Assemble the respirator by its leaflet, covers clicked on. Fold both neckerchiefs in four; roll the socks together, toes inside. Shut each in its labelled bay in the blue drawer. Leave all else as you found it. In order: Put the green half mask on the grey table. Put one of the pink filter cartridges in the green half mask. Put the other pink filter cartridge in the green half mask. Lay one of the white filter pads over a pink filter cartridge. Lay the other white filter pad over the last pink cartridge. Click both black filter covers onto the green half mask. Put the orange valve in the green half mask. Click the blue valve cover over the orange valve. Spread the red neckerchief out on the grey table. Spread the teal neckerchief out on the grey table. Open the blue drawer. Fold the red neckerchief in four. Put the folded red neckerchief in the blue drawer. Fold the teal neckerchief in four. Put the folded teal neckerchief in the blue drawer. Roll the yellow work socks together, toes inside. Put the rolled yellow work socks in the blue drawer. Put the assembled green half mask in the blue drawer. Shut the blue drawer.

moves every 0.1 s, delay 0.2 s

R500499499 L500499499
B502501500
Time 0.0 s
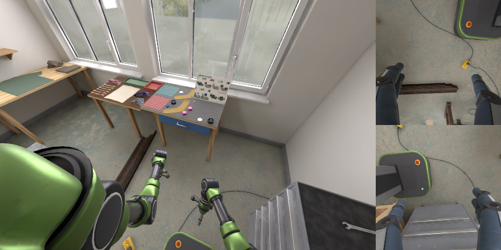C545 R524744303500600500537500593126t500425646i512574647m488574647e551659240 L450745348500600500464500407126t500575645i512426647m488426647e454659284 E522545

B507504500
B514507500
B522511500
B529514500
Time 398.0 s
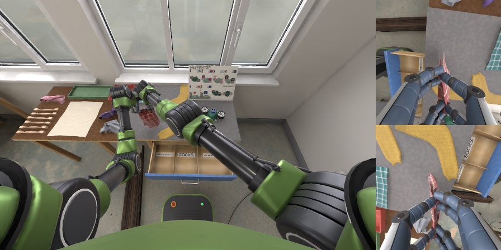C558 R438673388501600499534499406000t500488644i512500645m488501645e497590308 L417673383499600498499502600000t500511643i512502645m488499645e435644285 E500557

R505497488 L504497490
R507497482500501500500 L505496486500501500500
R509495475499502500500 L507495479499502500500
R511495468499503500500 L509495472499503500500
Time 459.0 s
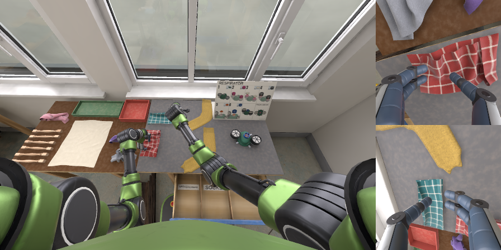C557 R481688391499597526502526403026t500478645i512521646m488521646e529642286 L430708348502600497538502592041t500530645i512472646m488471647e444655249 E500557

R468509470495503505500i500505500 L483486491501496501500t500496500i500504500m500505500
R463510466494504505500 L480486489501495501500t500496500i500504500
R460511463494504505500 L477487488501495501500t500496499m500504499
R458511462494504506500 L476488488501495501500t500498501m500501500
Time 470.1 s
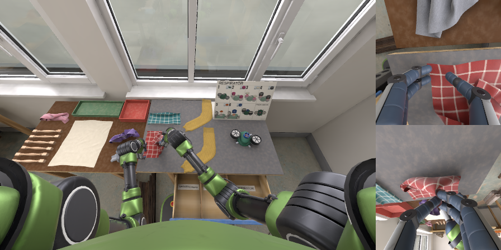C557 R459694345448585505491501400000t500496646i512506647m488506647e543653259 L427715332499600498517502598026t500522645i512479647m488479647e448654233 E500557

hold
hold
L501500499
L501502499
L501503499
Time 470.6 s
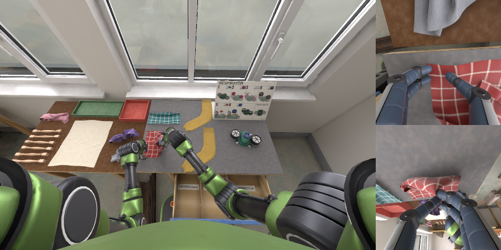C557 R459694345448585505491501400000t500496646i512506647m488506647e543653259 L427716332499600498517502598026t500522645i512479647m488479647e448654233 E500557

L500504499
L500504500
L500504499
L500504499
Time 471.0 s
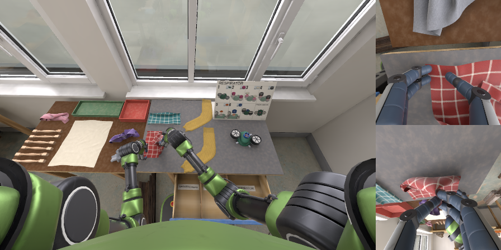C557 R459694345448585505491501400000t500496646i512506647m488506647e543653259 L427717332499600498517502598026t500522645i512479647m488479647e448654233 E500557

Lt500501501
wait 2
Lt500502501
Lt500501501i500501500m500501500
L500503498t500497501i500505500m500505500
Lt500496501
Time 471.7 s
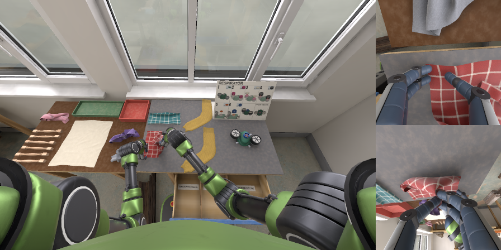C557 R459694345447585505491501400000t500496646i512506647m488506647e543653259 L427717333499600499518502598025t500521645i512479647m488479647e448654234 E500557

Lt500496500i500505500m500505500
Lt500495500i500505500m500505500
Lt500495500i500505500m500505500
Li500505500m500505500
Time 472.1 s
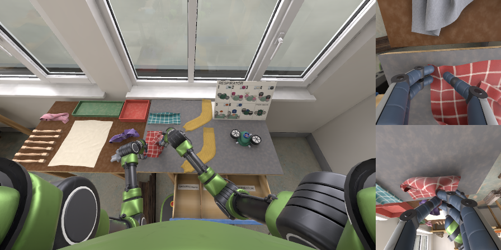C557 R459694345447585505491501400000t500496646i512506647m488506647e543653259 L427717333499600499517501598015t500516645i512485647m488484647e448654233 E500557

Lt500496500i500505500m500505500
Lt500496500i500505500m500505500
Li500505500m500505500
Lt500497501i500505500m500505500
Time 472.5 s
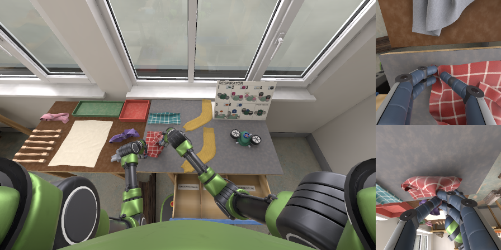C557 R459694345448585505491501400000t500496646i512506647m488506647e543653259 L427717333499600499517502598003t500511645i512490646m488490646e448654234 E500557

Lt500497501i500505500m500505500
L501504498t500496500i500505500m500505500
Lt500501500i500506500m500506500
L500504497t500498499i500502499m500502499
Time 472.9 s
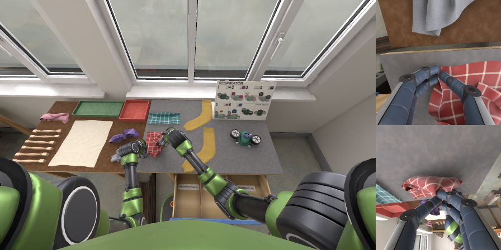C557 R459694345447585505491501400000t500496646i512506647m488506647e543653259 L427717333499600499517501598000t500509646i512494647m488494647e448654234 E500557

Lt500489495i500508496m500508496
L501503499t500481491i500513493m500513493
L501503498t500477488i500516491m500517491
hold
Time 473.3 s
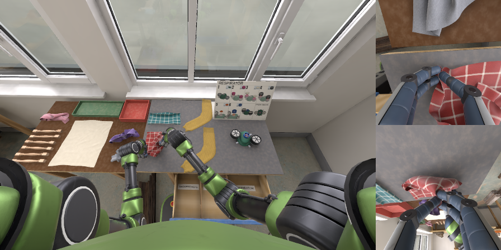C557 R459694345448585505491501400000t500496646i512506647m488506647e543653259 L427717333499600499517502598000t500508645i512497646m488495647e448654234 E500557

hold
hold
L500504498
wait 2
L500503498
R500500500
hold
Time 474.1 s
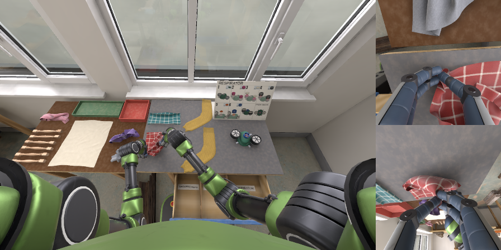C557 R459695345448585505491501400000t500496646i512506647m488506647e543653259 L427717333499600498517502598000t500508645i512498646m488495646e448654234 E500557

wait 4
L500504498
hold
hold
R505498500500500501500 L500496499
R509495500500499503500 L500488501
R514493500500498505500 L500477503500501500500
R518491500500498506500 L501468505
R520490502500498506500 L501463508501501500500
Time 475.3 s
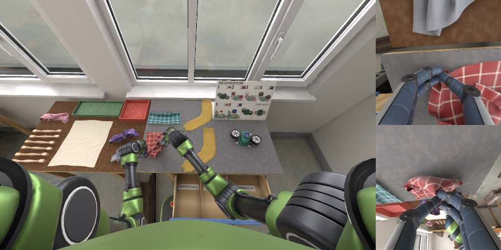C557 R461694345446584505492500400000t500496646i512506647m488506647e545654258 L427715333499600498518502598000t500507645i512498645m488495646e448654234 E500557

R521489504500498506500m500482491 L501461510501501500500
R518487508500498505500 L501462513
R516486511 L500462516500501500500
R515486513500499503500 L500463519500501500500
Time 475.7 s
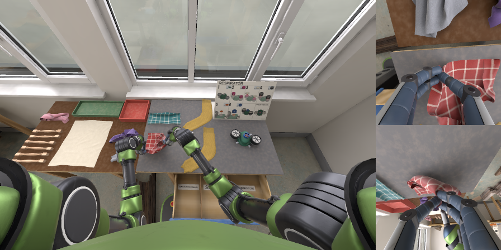C557 R467690346440580503494500400000t500496646i512506647m488506647e548654256 L427703336499600499519501598000t500507645i512498645m488495646e447655237 E500557

R515486514501499503500 L501464520
R514486514 L501466522
R513486514500499502500 L502467523
R511485515 L501468525
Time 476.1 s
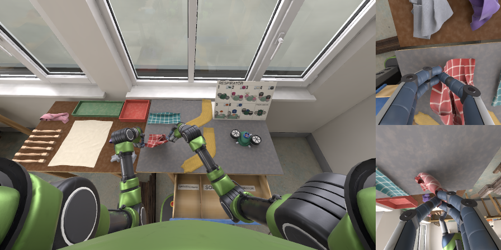C557 R472686350437578502496500400000t500496646i512506647m488506647e549654257 L427691343499600499520501598000t500507645i512498645m488495646e445655245 E500557

R510486516500499501500 L501468526
R509486518 L501468526
R508486518 L501468526
R508486518 L501468526
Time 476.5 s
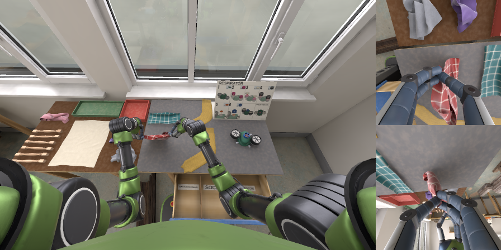C557 R476681356436577502497500400000t500496646i512506647m488506647e548654261 L428680351499600499520501598000t500507645i512498645m488495646e442654257 E500557

R507486517 L501468526
R507486518 L501468526
R507486518 L501469526
R507487517 L501471524
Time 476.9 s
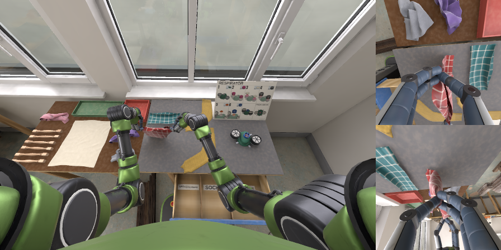C557 R478677362436577502497500400000t500496646i512506647m488506647e546652266 L428670360499600499520501598000t500507645i512498645m488495646e440652269 E500557

R507488515 L501474521i500514493
R506490512 L501478517
R504492508 L501483513
L501489507
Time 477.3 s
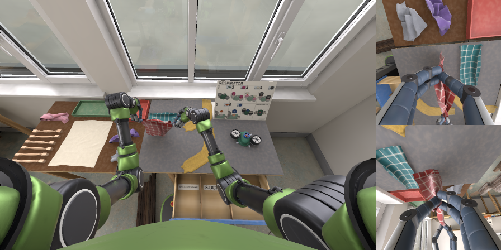C557 R480672369436577502497500400000t500496646i512506647m488506647e545651272 L428660370500600499520501598000t500507645i512498645m488495646e438648281 E500557

hold
hold
hold
hold
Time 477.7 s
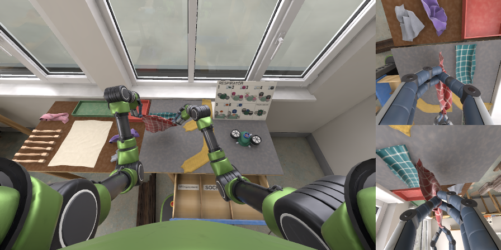C557 R480671371436577502497500400000t500496646i512506647m488506647e544650273 L428657373500600499520501598000t500507645i512498646m488495646e438647284 E500557

hold
hold
hold
hold
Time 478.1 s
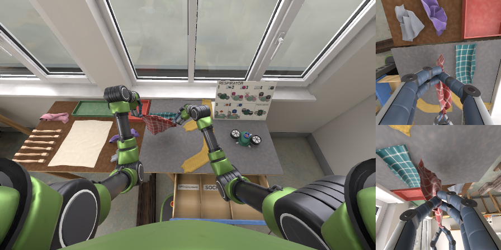C557 R480671371436577502497500400000t500496646i512506647m488506647e544650274 L428657373500600499520501598000t500507645i512498646m488495646e438647284 E500557

hold
hold
hold
hold
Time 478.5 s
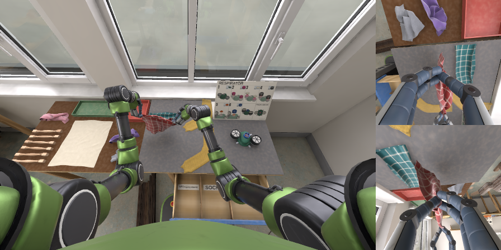C557 R480671371436577502497500400000t500496646i512506647m488506647e544650273 L428657373500600499520501598000t500507645i512498646m488495646e438647284 E500557

hold
hold
hold
hold
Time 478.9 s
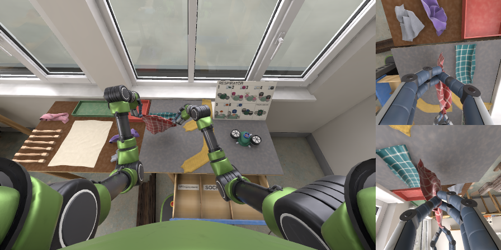C557 R480671371436577502497500400000t500496646i512506647m488506647e544650273 L428657373500600499520501598000t500507645i512498646m488495646e438647284 E500557

hold
hold
hold
hold
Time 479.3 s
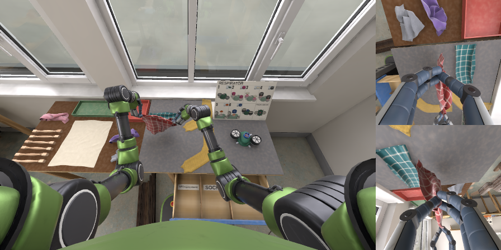C557 R480671371436577502497500400000t500496646i512506647m488506647e544650273 L428657373500600499520501598000t500507645i512498646m488495646e438647284 E500557

hold
hold
hold
hold
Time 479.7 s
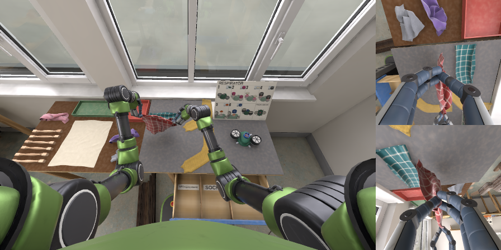C557 R480671371436577502497500400000t500496646i512506647m488506647e544650273 L428657373500600499520501598000t500507645i512498646m488495646e438647284 E500557

R501504502 L499503502501501499500
R500508504 L500507504
R499512504500501500500 L499512503
R499515499 L500515499501500500500
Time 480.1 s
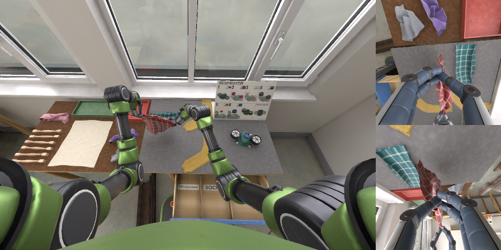C557 R480671372436577502497500400000t500496646i512506647m488506647e544650274 L428658373500600499521501598000t500507645i512498646m488495646e437647284 E500557

R500516491 L500516491
R500516482 L500515483
R500515477 L500514477
R500515475 L500515475
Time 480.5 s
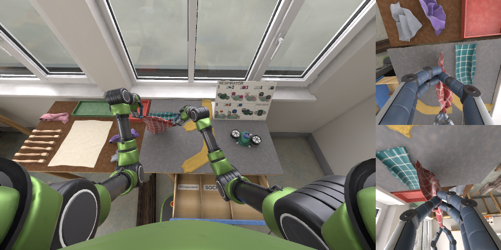C557 R480677370436577502496500400000t500496646i512506647m488506647e545651271 L428663372500600500521500598000t500507645i512498646m488495646e438649280 E500557

R501516475 L500515475
R501516476 L499515476
R500516477 L499516477
R500517478 L499518478
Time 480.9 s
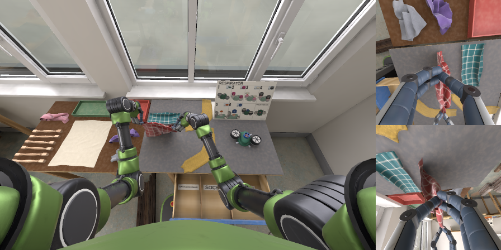C557 R480682362436577502496500400000t500496646i512506647m488506647e548653263 L428668364500600500521499598000t500507645i512498646m488495646e440652269 E500557

R500518479 L499519478
R500519480 L500519479
R500519480 L500519479
R500519480 L500519479
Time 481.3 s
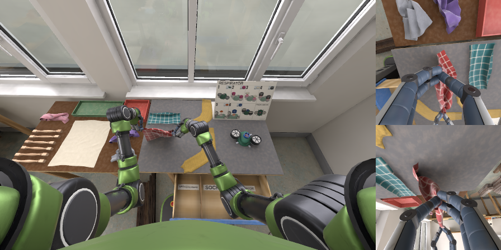C557 R479688355436577502496500400000t500496646i512506647m488506647e550654256 L428674356500600500521500598000t500507645i512498646m488495646e441654260 E500557

R501519479 L500519479
R501519479 L500519479
R500519479 L500519479
R500519480 L499519479
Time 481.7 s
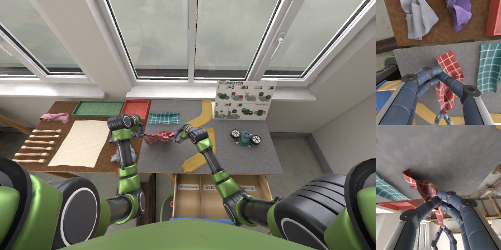C557 R479695348436577502496500400000t500496646i512506647m488506647e552655251 L428681349500600500521500598000t500507645i512498646m488495646e443655252 E500557

R500519480 L499519479
R500519480 L499519479
R500519480 L500519479
R500518480 L500519479
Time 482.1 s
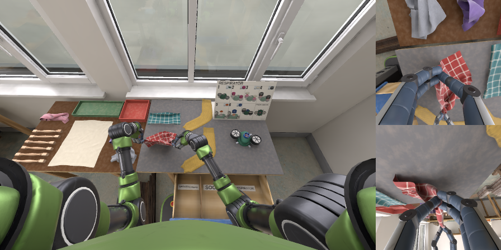C557 R479701342436577502496500400000t500496646i512506647m488506647e555655246 L427688343500600500521500598000t500507645i512498646m488495646e445655244 E500557

R500517481 L500520479
R500515484 L500520479
R500512487 L500520480
R500508492 L499521481
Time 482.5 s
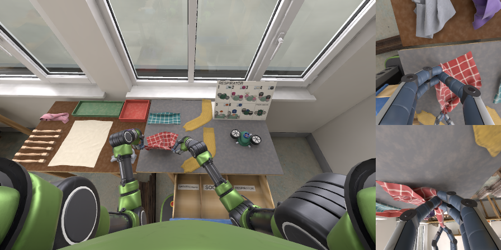C557 R479708336436577502496500400000t500496646i512506647m488506647e557655242 L427695336500600500521500598000t500507645i512498646m488495646e448655236 E500557

R501505495 L499521481
R501504496 L499521481
R501504496 L500521481
R500504496 L500521481
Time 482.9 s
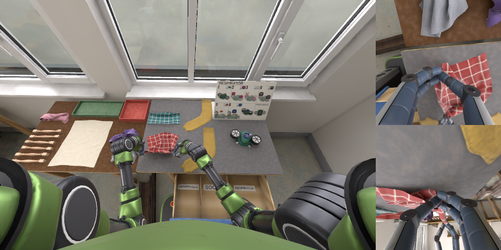C557 R479711333436577502496500400000t500496646i512506647m488506647e558655241 L427702330500600500521500598000t500507645i512498646m488495646e450654230 E500557

R500504496 L500519482
R500503497 L500517484
R501502497 L500514487
R501502498 L500511490
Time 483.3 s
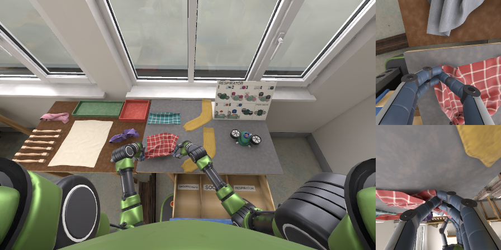C557 R479712332436577502496500400000t500496646i512506647m488506647e558655240 L427709324500600500521500598000t500507645i512498646m488495646e452653225 E500557

hold
R500500499 L500502497
hold
hold
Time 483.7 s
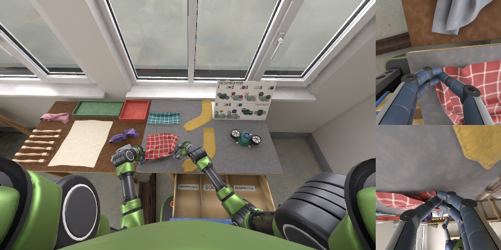C557 R479713332436577502496500400000t500496646i512506647m488506647e558655240 L427713321500600500521500598000t500507645i512498646m488495646e453652223 E500557

hold
hold
hold
R500499500
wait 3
Rt500522487 Lt500480489m500516492
Rt500513491i500490494m500490494 Lt500488493i500506496m500509495
Rt500496497i500504498m500504498 Lt500503499i500492500m500495499
Rt500484500i500514500m500514500 Lt500514501i500482501m500485500
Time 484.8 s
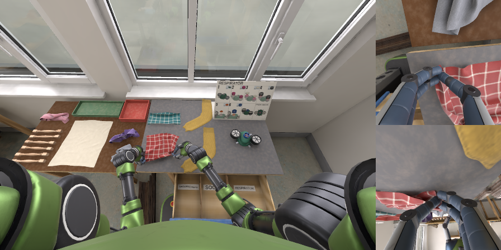C557 R479713332436577502496500400000t500496646i512506647m488506647e558655240 L427713321500600500521500598000t500507645i512498646m488495646e453652223 E500557

Rt500482501i500515501m500516501 Lt500516501i500481501m500483500
Rt500484501i500512501m500514501 Lm500487501
Rt500494500i500505500m500506500 Lt500505500i500494500
hold
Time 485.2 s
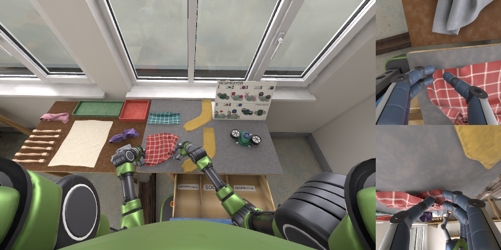C557 R479713332436577502496500400024t500479646i512520647m488520647e558655240 L427713321500600500521500598024t500521645i512480646m488480646e453652223 E500557

hold
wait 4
R501498499 L500498499
R502497499 L500497499
R504495499 L500495499
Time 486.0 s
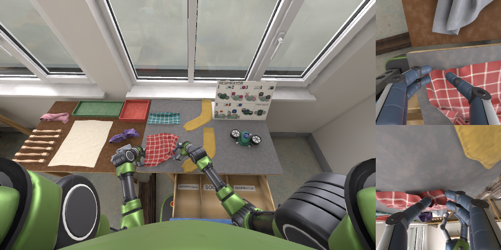C557 R479713332436577502496500400027t500477645i512521647m488522646e558655240 L427713321500600500521500598027t500523645i512479646m488478646e453652223 E500557

R505494499 L501494499
R504495499 L501495499
hold
hold
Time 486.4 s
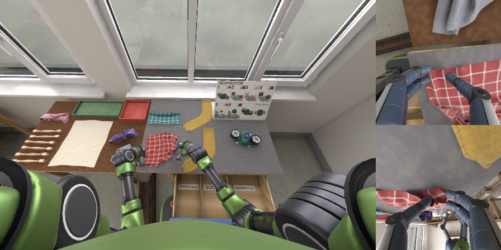C557 R480711332436577502496500400027t500477645i512521647m488522646e559655239 L427711321500600500521500598027t500523645i512479646m488478646e453652223 E500557

L500499499
hold
hold
R500499499
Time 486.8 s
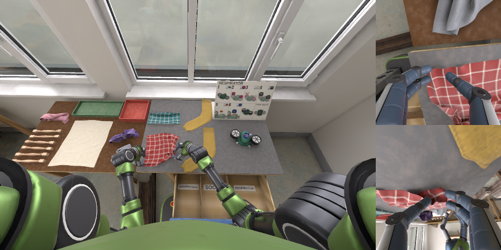C557 R480711332436577502496500400027t500477645i512521647m488522646e559655239 L427711321500600500521500598027t500523645i512479646m488478646e453652223 E500557

hold
hold
R504492500 L500493501
R509484501 L500487502
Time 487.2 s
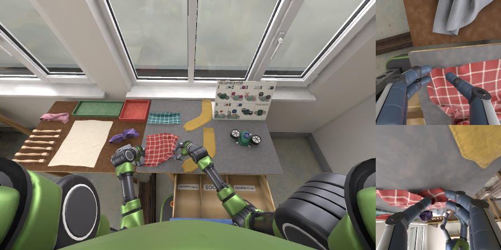C557 R480711332436577502496500400027t500477645i512521647m488522646e559655239 L427711321500600500521500598027t500523645i512479646m488478646e453652223 E500557

R513475504500500499500 L500479505
R515472507499501496500 L501476507
R510477512499502492500 L501476514500499500500
R504486516498503488500 L501479520500498500500
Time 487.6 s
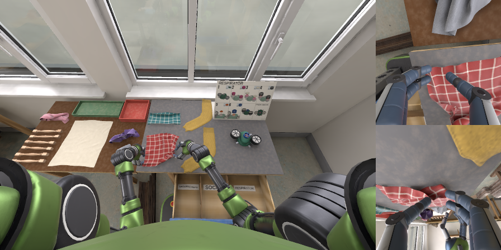C557 R483706333436577502496500400027t500477645i512521647m488522646e559655238 L427706322500600500521500598027t500523645i512479646m488478646e453652224 E500557

R498494519498504486500 L501487526500497500500
R496498519497505485500 L501494530499497500500
R495500519498505485500 L501499532499497500500
R494500519498505485500 L501502532499496500500
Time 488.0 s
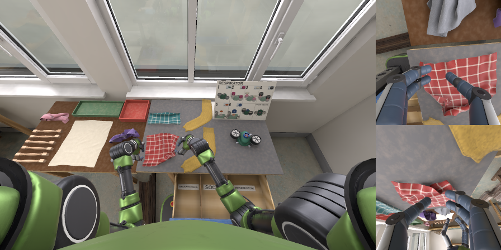C557 R484701338447585503492498400027t500477645i512521647m488522646e555655246 L427700329500600500518500598027t500523645i512479646m488478646e449654231 E500557

R494500519498505485500 L502502532500496500500
R494500518497505485500 L501503532500496500500
R494501518497505484500 L501503532500496500500
R494501519497505484500 L501503532500496500500
